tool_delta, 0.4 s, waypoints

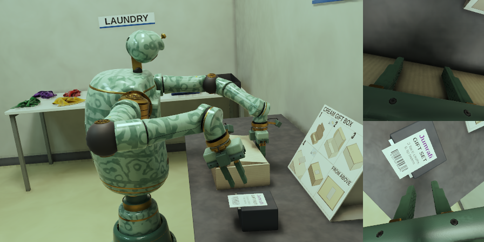R 129 467 954, 36 93 0, 90 -35 -25, 29. L 295 589 1429, 0 100 -1, 2 -1 -100, 70. Base. Camera 638, -2 27 96, 100 8 0

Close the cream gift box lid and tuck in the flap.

R500500500500500500500 L455499500500499500500 B500500500
